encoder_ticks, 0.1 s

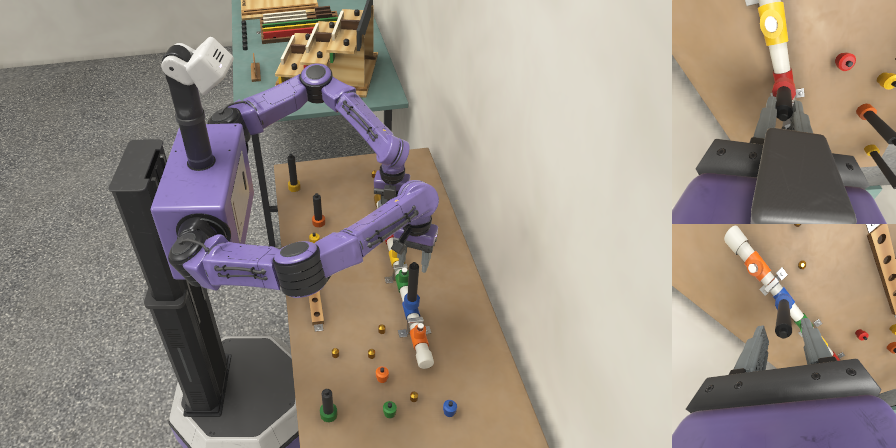R joints 114 31 68 83 80 101 127, 562 -142 1025, 0 0 -100, -94 35 0, 48. L joints 103 37 72 96 -52 -95 -17, 521 142 942, 0 0 -100, -98 21 0, 23. Torso joints 745. Base. Camera 435 -1176 2146, -4 72 -69, 100 2 -4
3346,2397,2824,2995,2962,3196,3490,48,3222,2472,2868,3140,1456,967,1854,23,745,0,0,2048

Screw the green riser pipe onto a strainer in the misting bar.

3414,2486,2806,3083,2963,3234,3319,48,3164,2483,2936,3140,1432,921,1492,0,746,0,0,2048
